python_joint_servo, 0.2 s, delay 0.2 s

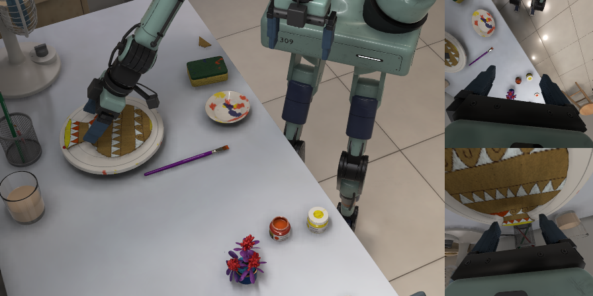R joints -11 48 -45 92 -41 16 84, 481 -451 831, 27 -51 -82, 88 47 0, 82. L joints -37 25 -1 86 -19 77 41, 363 -12 1076, 0 0 -100, 0 100 0, 94. Torso joints 328. Camera 1338 224 1910, -61 -26 -75, -35 94 -3
right.servo_j([-0.194, 0.832, -0.788, 1.605, -0.707, 0.277, 1.463])
right.gripper.move(0.082)
left.servo_j([-0.650, 0.436, -0.023, 1.505, -0.336, 1.347, 0.712])
left.gripper.move(0.094)
torso.move(0.328)

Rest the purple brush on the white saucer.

right.servo_j([-0.074, 0.669, -0.398, 1.634, -0.601, 0.523, 1.205])
left.servo_j([-0.650, 0.435, -0.023, 1.506, -0.336, 1.346, 0.711])
